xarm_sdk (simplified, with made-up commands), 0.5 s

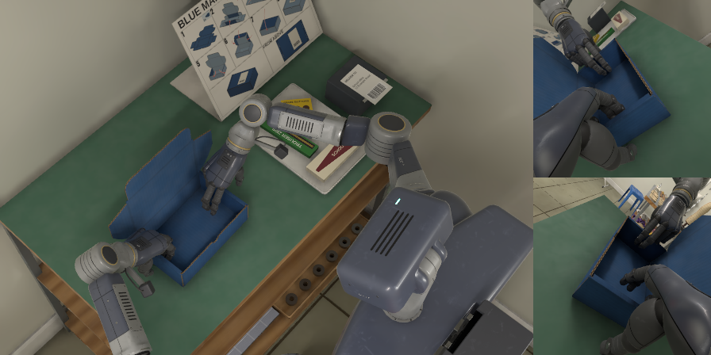R 556 -125 42, 1 8 -100, -3 100 8, 87, tips 15 -4 124, 24 100 125, 6 98 125, -10 39 64, -22 40 56. L 548 109 43, 2 -8 -100, -3 100 -8, 36, tips 15 -22 124, 23 -72 125, 6 -72 125, -10 -39 66, -22 -40 57. Base. Camera -92 506 1604, 33 -40 -85, -75 -66 2
right.set_servo_cartesian([555.9, -125.4, 42.0, 175.5, 0.6, -178.2])
right.set_gripper_position(774)
right.move_thumb(14.9, -3.8, 124.2)
right.move_index(24.0, 99.8, 125.4)
right.move_middle(6.3, 97.6, 125.4)
right.move_ring(-9.6, 39.0, 63.8)
right.move_little(-21.5, 39.6, 56.2)
left.set_servo_cartesian([547.9, 108.7, 42.7, -175.5, 0.9, -178.1])
left.set_gripper_position(317)
left.move_thumb(15.0, -21.5, 124.2)
left.move_index(23.5, -72.2, 125.1)
left.move_middle(6.0, -72.4, 125.0)
left.move_ring(-9.7, -39.2, 66.1)
left.move_little(-22.0, -39.9, 57.5)
base.move(0.0, 0.0, 0.0)

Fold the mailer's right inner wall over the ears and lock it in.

right.set_servo_cartesian([555.8, -125.2, 41.3, 175.9, -0.1, -178.9])
right.set_gripper_position(768)
right.move_thumb(15.0, -3.6, 124.3)
right.move_index(23.8, 97.7, 125.5)
right.move_middle(6.3, 97.8, 125.5)
right.move_ring(-10.5, 41.0, 73.3)
right.move_little(-21.6, 39.5, 59.3)
left.set_servo_cartesian([548.1, 107.7, 42.3, -175.6, 0.2, -177.5])
left.set_gripper_position(313)
left.move_thumb(15.2, -21.5, 123.8)
left.move_index(24.0, -71.8, 124.7)
left.move_middle(6.0, -71.9, 124.8)
left.move_ring(-9.8, -41.3, 71.7)
left.move_little(-20.9, -38.6, 60.1)
